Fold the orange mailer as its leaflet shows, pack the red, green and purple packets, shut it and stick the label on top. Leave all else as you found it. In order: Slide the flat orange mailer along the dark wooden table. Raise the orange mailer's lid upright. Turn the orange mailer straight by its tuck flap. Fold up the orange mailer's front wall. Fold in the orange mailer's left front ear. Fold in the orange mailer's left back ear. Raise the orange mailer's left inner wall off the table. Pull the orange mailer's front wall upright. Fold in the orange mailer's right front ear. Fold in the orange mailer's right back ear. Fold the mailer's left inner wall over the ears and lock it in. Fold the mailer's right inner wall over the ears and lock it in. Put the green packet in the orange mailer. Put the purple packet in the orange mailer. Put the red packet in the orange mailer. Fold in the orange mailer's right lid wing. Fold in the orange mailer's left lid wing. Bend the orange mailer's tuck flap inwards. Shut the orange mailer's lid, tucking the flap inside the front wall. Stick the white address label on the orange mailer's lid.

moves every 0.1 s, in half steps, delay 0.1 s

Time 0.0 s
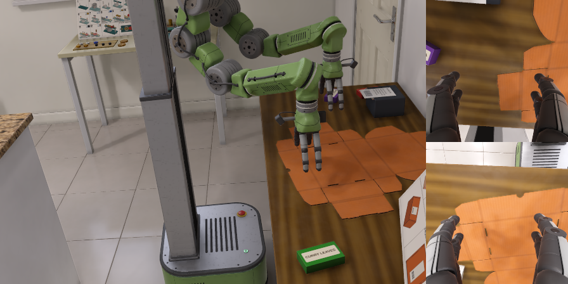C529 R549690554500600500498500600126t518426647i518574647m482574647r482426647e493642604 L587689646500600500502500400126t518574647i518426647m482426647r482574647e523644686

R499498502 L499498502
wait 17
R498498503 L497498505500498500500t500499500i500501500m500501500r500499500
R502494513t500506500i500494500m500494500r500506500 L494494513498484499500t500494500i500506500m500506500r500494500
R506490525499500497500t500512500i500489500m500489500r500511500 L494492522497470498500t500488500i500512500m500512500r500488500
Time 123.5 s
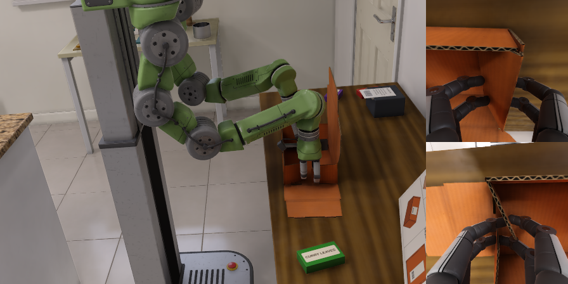C529 R550709550501600502510498599000t518512636i518526643m482506636r482493637e475657534 L558705605531595496510500599033t518523630i518474629m482481629r482521629e467660630

R506506501 L505502499t500497499i500505498m500505498r500493498
Lt500494498i500508498m500508497r500489497
Lt500494498i500508498m500508497r500488497
Lt500494498i500507498m500508497r500488496
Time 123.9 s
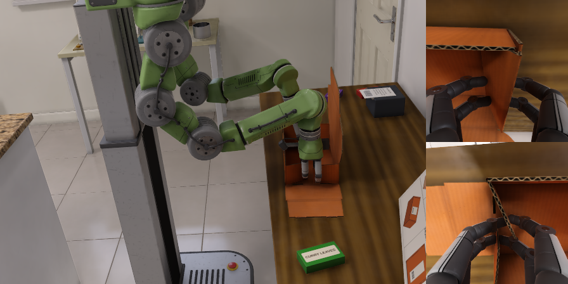C529 R551709550502600503509497600000t518513636i518526644m482506637r482493638e475657534 L559705605531595497510500599025t518520629i518479628m482485628r482519629e468660630

R497514501 L498502496t500496499i500504499m500505498r500490497
R496532500495502504500 L499506495t500498500i500500501m500502500r500493499
R491546499492504505500 L498508492t501500500i500498501m500500501r500495499
R491546499 Lt500501500i500497501m500499501r500496499
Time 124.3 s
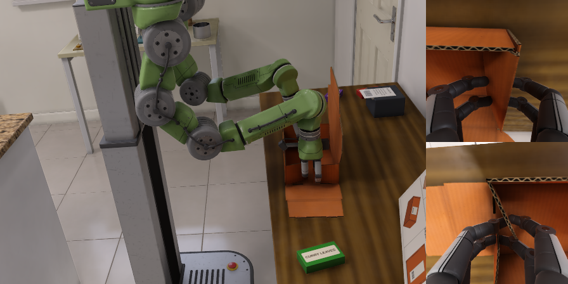C529 R551709550501600502510498600000t518513635i518526644m482506636r482493637e476657534 L559705605531595497510500599024t518520630i518480628m482485628r482519630e468660630

L500510493i500497501m500498501r500497499
R490544496 Li500497501m500497501
Lt501500500r500497499
Lt500500501i500498501m500498501r500497500
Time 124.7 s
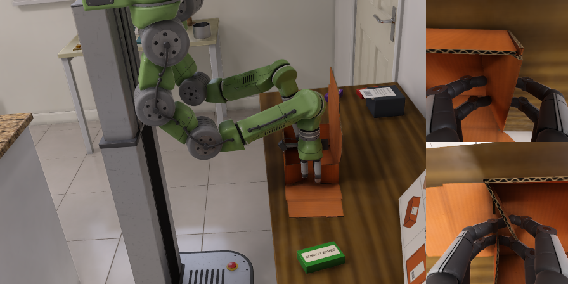C529 R551709550502600502510498599000t517513635i518527643m482506636r482493637e476657534 L559705605531595497511500599029t518521630i518477629m482483629r482521630e468660630

L501506498t500494498i500507498m500508497r500488496
L503508502t500487493i500519490m500518489r500477488
L504508505t500487493i500519490m500519489
L504508505t500487494i500518491m500519489r500477488
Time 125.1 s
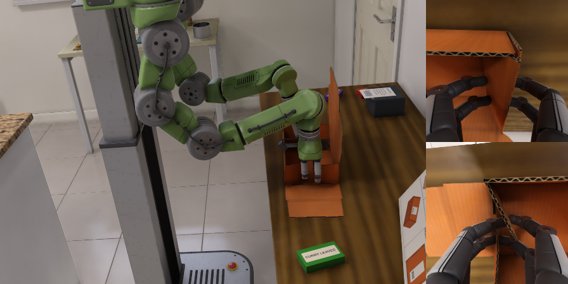C529 R551709550502600502511498599000t517513635i518527643m482506636r482493637e476657534 L559706605531595496511500599022t518518629i518480628m482485629r482518629e467660630

L502506504m500520489
L502506504i500518491m500521488r500478488
Lt500489494i500519490m500522486r500478487
Li500520489m500523486
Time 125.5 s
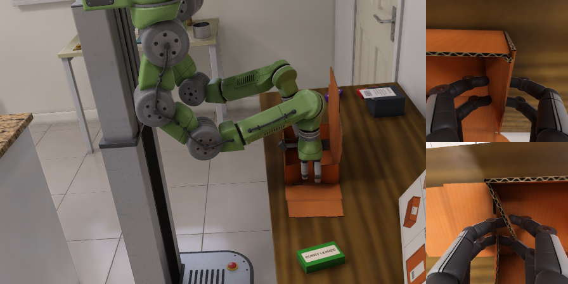C529 R551710549502600502511498599000t517513635i518527643m482506636r482493637e476657534 L559706606531595496511500599019t518515628i518480629m482484629r482515628e467660630

Lm500524484r500478486
Lt500489493i500521488r500477485
Lt500488493i500521487m500525483
Li500522486r500476484
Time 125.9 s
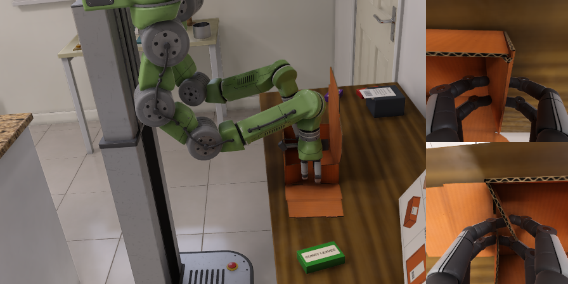C529 R551710549502600502511498599000t517513635i518527643m482506636r482493637e476657534 L559706606531595496511500599018t518515628i518481629m482484629r482515628e467660630

L503508502i500522486m500526482
L503510502t500487492i500523485m500526481r500475483
R491542499 L503514502
L503518499i500523485m500528480r500475483
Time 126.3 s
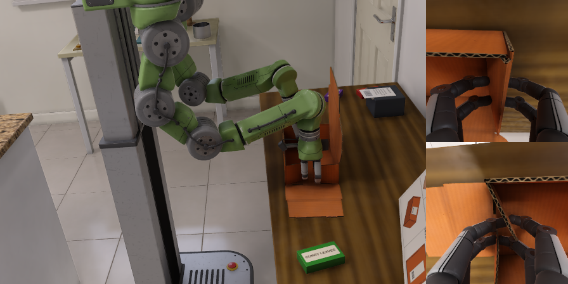C529 R551709549502600501511498599000t517513635i518527643m482506636r482493637e476657534 L559707606531595496510500599016t518514627i518482629m482485629r482514627e467661630

L503518499
Lt501487493i500523484m500528479r500475483
hold
hold
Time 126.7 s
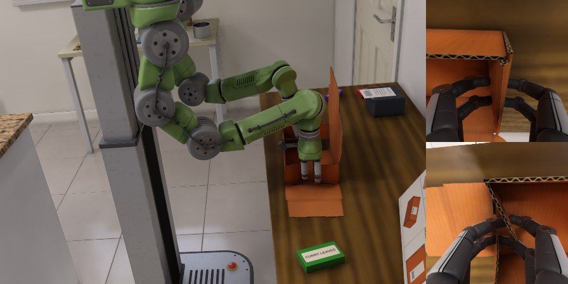C529 R551709550502600501511498599000t517513635i518527643m482506636r482493637e476657534 L559707607532595496510501599015t518514627i518483628m482485629r482514627e467661630

L505504499
hold
L505504499500500500500
hold
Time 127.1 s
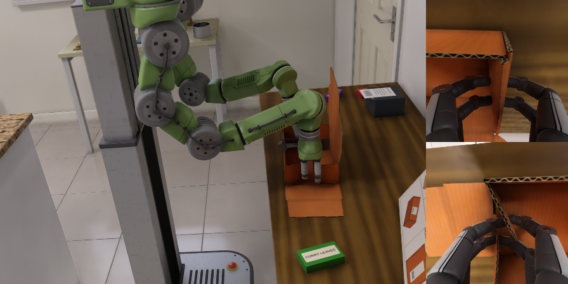C529 R551709550502600501511498599000t517513635i518527643m482506636r482493637e476657534 L559707607531595496511500599014t519513627i518483629m482486629r482514627e467661630

hold
L504502500
hold
Lm500528477r500474483
hold
Lt500491495i500516490m500520486r500482490
Lt500498499i500504498m500506498r500495498
Lt500501500i500499500m500499500r500500501
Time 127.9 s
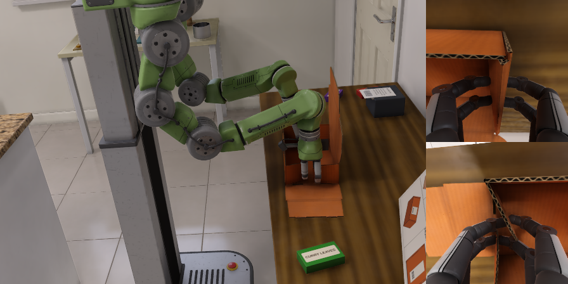C529 R551709549502600501511498599000t517513635i518527643m482506636r482493637e476657534 L559707607532595496511501599014t519513627i518483629m482485629r482514627e467661630

Lt500502500i500499500r500501500
Li500499500m500499500r500501500
hold
hold
